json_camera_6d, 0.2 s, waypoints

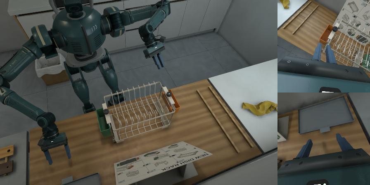R -390 328 838, 21 96 21, -95 25 -20, 78. L 125 -149 953, 42 86 28, -78 50 -37, 16. Base. Camera 1000, 3 -57 -82
{"right": {"position": [-0.390, 0.328, 0.838], "rotation": [0.239, 0.154, -0.959, -0.948, 0.251, -0.196], "gripper": 0.078}, "left": {"position": [0.125, -0.149, 0.953], "rotation": [0.459, 0.060, -0.886, -0.782, 0.500, -0.372], "gripper": 0.016}, "base": [0.000, 0.000, 0.000]}

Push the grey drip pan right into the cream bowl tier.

{"right": {"position": [-0.387, 0.371, 0.854], "rotation": [0.236, 0.153, -0.960, -0.949, 0.248, -0.194], "gripper": 0.078}, "left": {"position": [0.122, -0.152, 0.953], "rotation": [0.464, 0.057, -0.884, -0.777, 0.506, -0.375], "gripper": 0.016}, "base": [0.000, 0.000, 0.000]}
